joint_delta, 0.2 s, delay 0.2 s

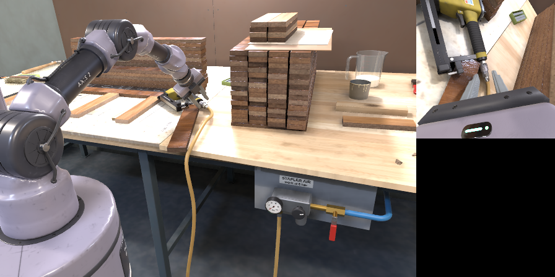R joints -47 63 54 -23 27 133, 588 555 827, 51 39 -76, 82 5 57, 35. Torso joints 17. Camera 154 -618 1259, 32 84 -43, 92 -39 -6

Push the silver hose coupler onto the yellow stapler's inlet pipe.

R568532446900561084493
